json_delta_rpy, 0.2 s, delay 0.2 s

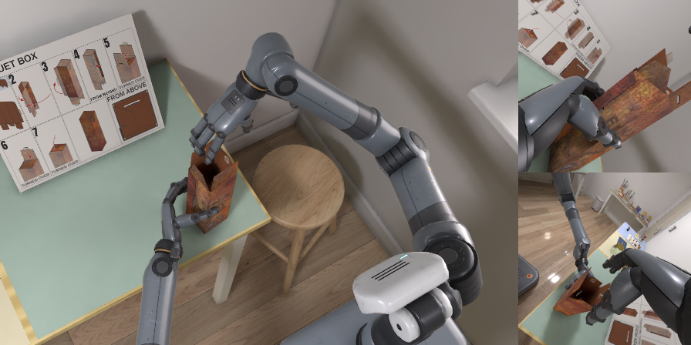R 550 -25 372, 0 0 -100, -17 99 0, 94, tips 17 -9 123, 29 102 125, 6 102 125, -18 102 122. L 549 24 154, 17 -99 -1, -99 -17 -2, 74, tips 16 3 124, 27 -88 125, 6 -87 125, -16 -87 121. Base. Camera 35 371 1482, 33 -33 -88, -50 -85 13

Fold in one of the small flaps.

{"right": {"position": {"x": -1.4, "y": 5.7, "z": -27.1}, "rotation": {"roll": -0.2, "pitch": 0.0, "yaw": -0.6}, "grip": 0.97}, "left": {"grip": 0.62}}
